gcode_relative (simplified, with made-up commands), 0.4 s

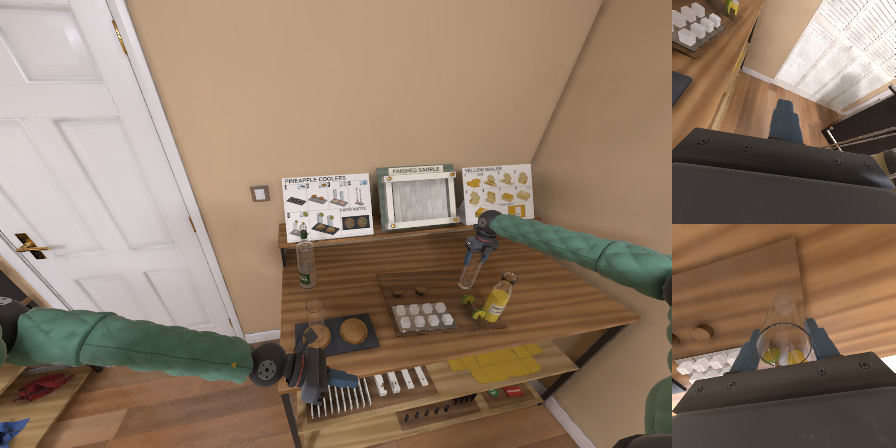R 748 -782 152, 0 0 -100, -15 -99 0, 60. L 405 -124 192, -23 -91 -35, -94 12 31, 0. Base. Camera 151 -26 801, 83 -19 -52, -22 -97 0

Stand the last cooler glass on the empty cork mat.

T1 G91 G1 X-7.6 Y47.4 Z31.9 A0.0 B0.0 C0.0 S45.5
T2 G91 G1 X0.8 Y0.0 Z0.1 A0.0 B0.0 C0.0 S0.3
